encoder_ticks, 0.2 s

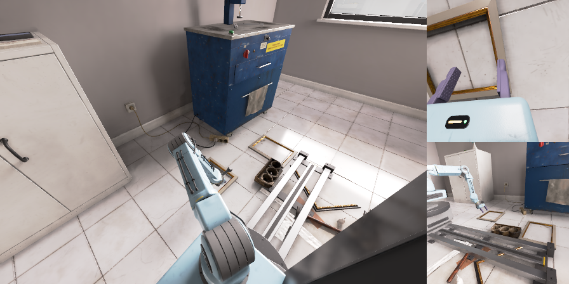R joints 21 85 -26 102 27 -22 -124, 373 -402 107, -3 -57 -82, -100 4 1, 72. Torso joints 47. Base. Camera -4 123 1041, 50 -55 -67, -74 -67 0
2287,3016,1752,3208,2357,1796,636,72,47,0,0,2048

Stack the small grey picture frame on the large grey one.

2301,3038,1753,3186,2352,1792,641,54,46,0,0,2048
